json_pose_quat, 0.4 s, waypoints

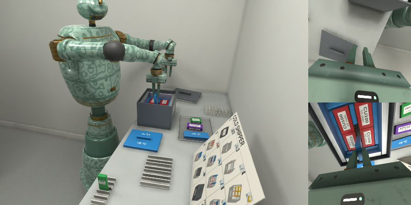R 440 27 1063, 2 -1 -100, 98 20 2, 15. L 401 328 1091, -1 0 -100, -98 -19 1, 21. Base. Camera 848 -916 1498, -37 82 -44, 91 41 2
{"right": {"position": [0.440, 0.027, 1.063], "rotation": [0.011, 0.633, 0.774, 0.003], "gripper": 0.015}, "left": {"position": [0.401, 0.328, 1.091], "rotation": [0.005, 0.770, -0.638, -0.004], "gripper": 0.021}, "base": [0.000, 0.000, 0.000]}

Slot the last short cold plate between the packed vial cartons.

{"right": {"position": [0.441, 0.027, 1.034], "rotation": [0.013, 0.631, 0.775, 0.003], "gripper": 0.012}}
